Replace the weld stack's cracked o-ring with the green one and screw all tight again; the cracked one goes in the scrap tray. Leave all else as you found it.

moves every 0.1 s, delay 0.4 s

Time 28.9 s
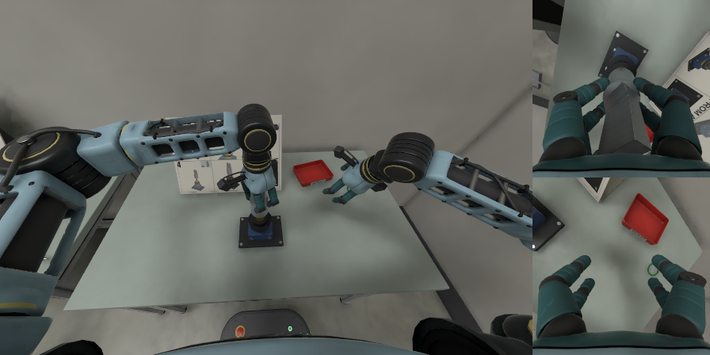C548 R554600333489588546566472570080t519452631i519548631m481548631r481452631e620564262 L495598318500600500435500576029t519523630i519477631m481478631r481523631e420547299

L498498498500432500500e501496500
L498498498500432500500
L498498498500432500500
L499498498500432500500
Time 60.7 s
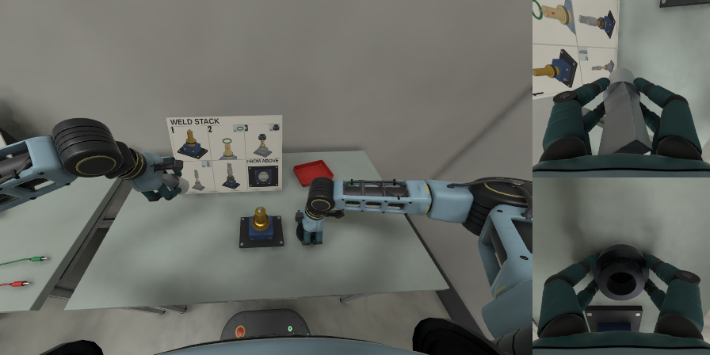C548 R535645317500600500505500400057t519464631i519537631m481537631r481464631e602564289 L435591329504590544509543410029t519523631i519478631m481478631r481523631e375546254

Rt500507499i501488498m501488498r501512498 Li501540476m501538479r501459475
R500499499t500499500i500501500m500501500r500499500 Li501540476m501538479r501459475
R500498499t500497500i500503500m500503500r500497500 Li501540476m501538479r501459475
R500495499t500496500i500505500m500505500r500495500 Li501540476m501538479r501459475
R501482499t500490500i500510500m500510500r500490500 Li501540476m501538479r501459475
R501467499t499492500m500508500e504484500 Li501540476m501538479r501459475
R501451499t499495500i500505500m500505500r500495500 Li501540476m501538479r501459475
R499442499500501500500t499499500i500501500m500501500 Li501540476m501538479r501459475
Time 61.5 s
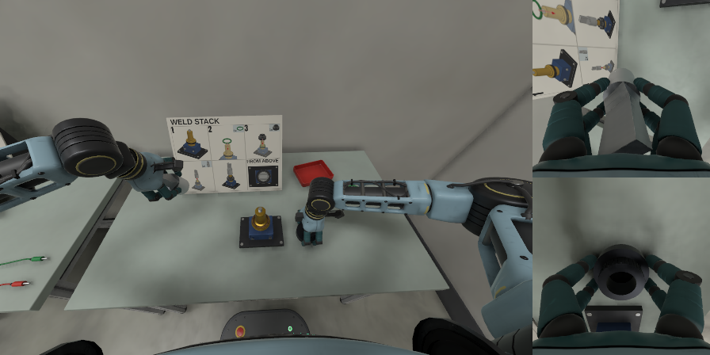C548 R535645317500600500505500400065t519460631i519540631m481540631r481460631e602564289 L435591329504590544509543410029t519523631i519478631m481478631r481523631e375546254

R493437499500503500500i500499500 Li501540476m501538479r501459475
R483436499499506500500 Li501540476m501538479r501459475
R468440500499512500500t500501500 Li501540476m501538479r501459475
R453447501499517500500e463479529 Li501540476m501538479r501459475
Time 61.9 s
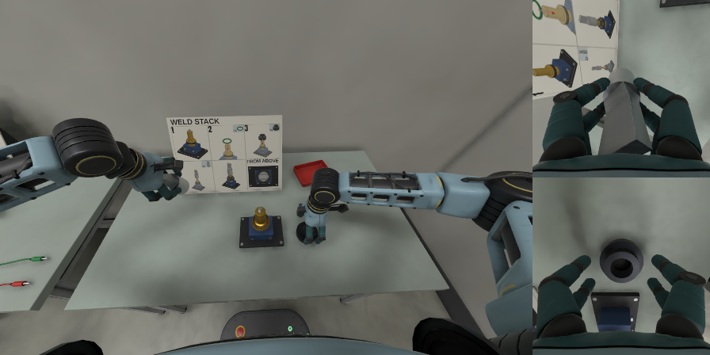C548 R535632317500600501505501400079t518452631i519548631m481547631r481453631e604558288 L435591329504590544509543410029t519523631i519478631m481478631r481523631e375546255

R439456502500522500500e448481534 Li501540476m501538479r501459475
R430464502500526500500e438483534 Li501540476m501538479r501459475
R427472501500527500500e432488530 Li501540476m501538479r501459475
R430481500500526501500e433491523 Li501540476m501538479r501459475
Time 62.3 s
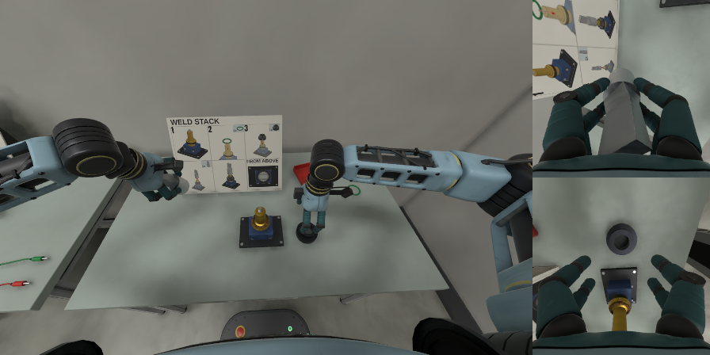C548 R526612318500600500493500400078t518453631i519547631m481547631r481453631e599552293 L435591329504590544509543410029t519523631i519478631m481478631r481523631e374547255

R449499500500519501500 Li501540476m501538479r501459475
R472515499 Li501540476m501538479r501459475
R490519499 Li501540476m501538479r501459475
R499512499 Li501540476m501538479r501459475
